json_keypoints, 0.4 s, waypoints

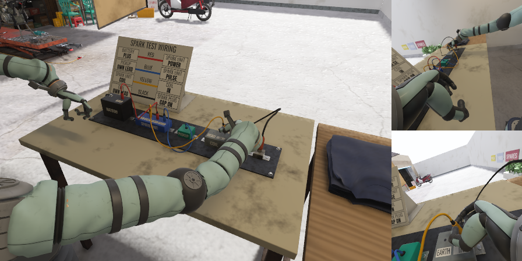R 753 -212 78, 8 87 -49, 98 -15 -10, 2, tips 12 28 90, 15 47 92, 6 38 52. L 421 166 121, -32 -41 -86, -78 62 0, 16, tips 14 -19 91, 14 -60 92, 5 -37 62. Base. Camera 101 -575 572, 66 49 -57, 60 -80 1
{"right": {"points": [743.4, -316.1, 136.9, 742.6, -210.6, 78.8, 763.9, -213.8, 76.7], "thumb": [12.2, 28.4, 89.7], "index": [15.4, 46.9, 91.8], "middle": [5.6, 38.5, 52.0]}, "left": {"points": [459.5, 215.3, 223.9, 407.0, 177.6, 121.2, 435.5, 155.0, 121.4], "thumb": [13.7, -19.5, 90.9], "index": [13.8, -60.1, 91.7], "middle": [5.1, -36.8, 62.2]}, "base": [0.0, 0.0, 0.000]}

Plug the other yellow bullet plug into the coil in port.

{"right": {"points": [742.8, -316.9, 138.6, 742.8, -211.5, 80.4, 762.5, -214.5, 78.5], "thumb": [13.7, 36.9, 86.1], "index": [17.7, 36.4, 84.8], "middle": [5.6, 38.5, 52.6]}, "left": {"points": [459.6, 215.5, 223.7, 406.9, 177.8, 121.1, 435.7, 154.9, 121.3], "thumb": [13.6, -19.5, 90.9], "index": [13.7, -60.0, 91.8], "middle": [5.1, -36.3, 62.6]}, "base": [0.0, -0.1, 0.000]}
